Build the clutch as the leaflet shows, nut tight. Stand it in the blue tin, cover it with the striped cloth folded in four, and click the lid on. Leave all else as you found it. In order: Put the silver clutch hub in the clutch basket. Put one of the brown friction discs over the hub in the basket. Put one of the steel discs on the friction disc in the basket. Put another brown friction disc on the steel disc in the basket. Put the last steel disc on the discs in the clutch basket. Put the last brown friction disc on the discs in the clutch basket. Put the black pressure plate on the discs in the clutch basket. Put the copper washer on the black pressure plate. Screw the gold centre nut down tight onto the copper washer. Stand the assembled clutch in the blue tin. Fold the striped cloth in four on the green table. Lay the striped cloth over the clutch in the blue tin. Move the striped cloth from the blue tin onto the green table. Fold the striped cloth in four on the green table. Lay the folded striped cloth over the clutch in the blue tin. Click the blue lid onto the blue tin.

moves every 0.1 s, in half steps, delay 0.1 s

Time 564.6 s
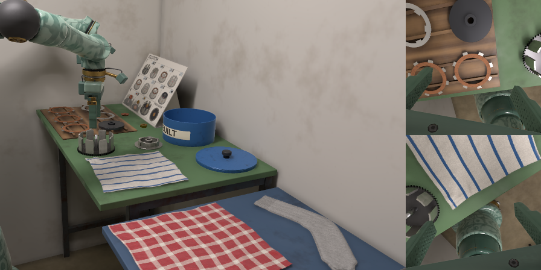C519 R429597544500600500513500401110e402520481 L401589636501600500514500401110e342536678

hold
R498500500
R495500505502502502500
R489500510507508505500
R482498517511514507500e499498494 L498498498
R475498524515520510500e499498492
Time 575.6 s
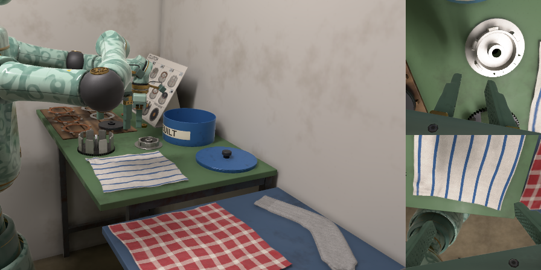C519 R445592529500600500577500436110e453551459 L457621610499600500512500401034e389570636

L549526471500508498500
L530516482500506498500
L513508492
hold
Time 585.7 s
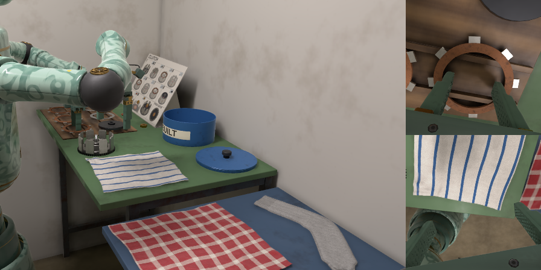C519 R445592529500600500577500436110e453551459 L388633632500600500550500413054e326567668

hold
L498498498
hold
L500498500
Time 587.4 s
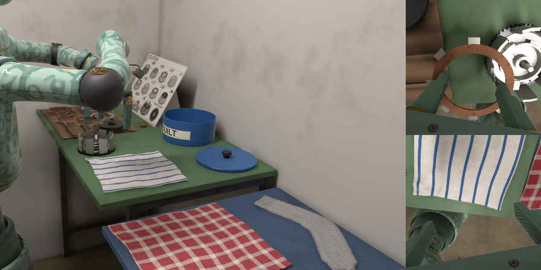C519 R445592529500600500577500436110e453551459 L410616600500600501518501402065e367565658

L552512420498524498500e577524441
L538510440498518498500e554518454
L526506464500512498500e532510469
L512504484
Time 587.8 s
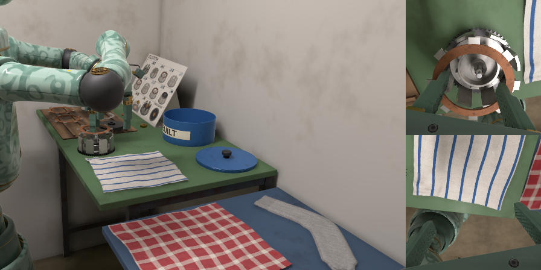C519 R445593529500600500577500436110e453551459 L418618587500600501504501400065e379569648

hold
hold
hold
hold
L498506500500502500500
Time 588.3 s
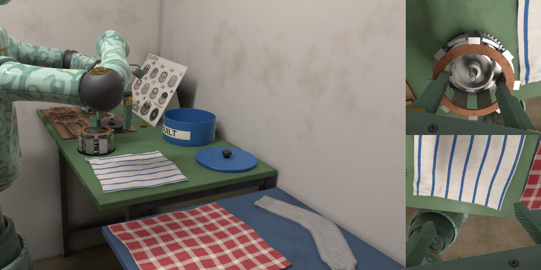C519 R445592529500600500577500436110e453551459 L419618587500600501504501400065e380569647

L498516500
L498524500
L500526502
L500528500
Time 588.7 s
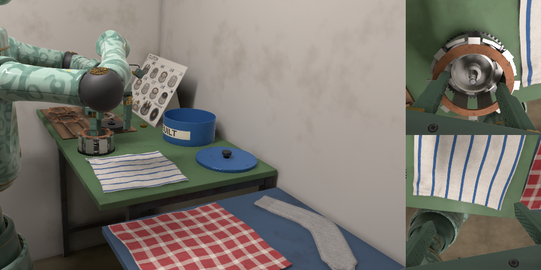C519 R445592529500600500577500436110e453551459 L419622587500600501503501400065e379572647

L498528500
L498522500
L498514500
L500506500
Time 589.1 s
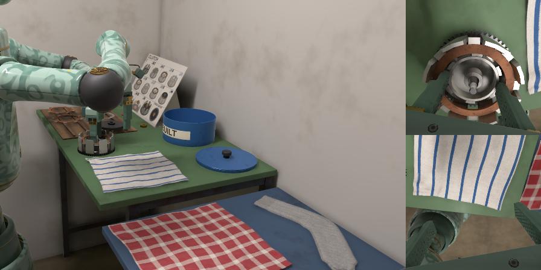C519 R445592529500600500577500436110e453551459 L419627587500600501503501400065e378575646

hold
hold
hold
L498498498500502500492
hold
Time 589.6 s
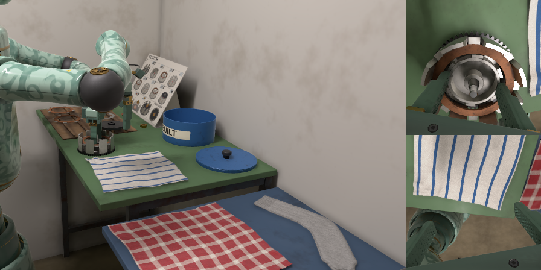C519 R445592529500600500577500436110e453551459 L419628587500600501503501400065e378576646

hold
L500500500
L500494500
L500482500
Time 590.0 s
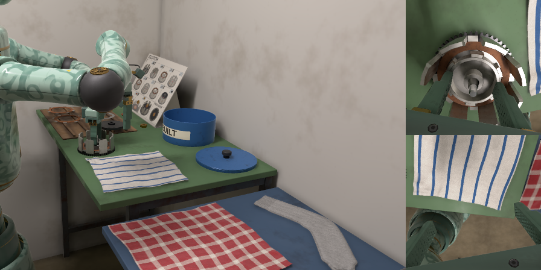C519 R445592529500600500577500436110e453551459 L419628587500600501502501400057e378575646

L499460506500498500488
L496438519500494500500e494460519
L490440546500490500500
L484464577500482500500
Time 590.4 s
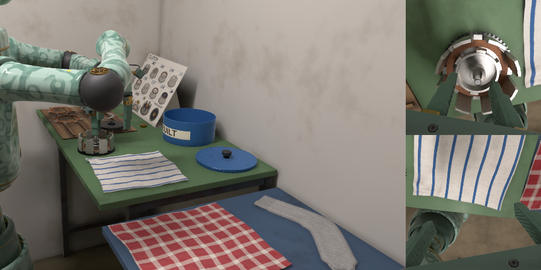C519 R445592529500600500577500436110e453551459 L418617591501600501506501400045e376568650

L481486599500476500500
L480494610500476500500
L480498610500476500500
L480504608500476500500e418502535
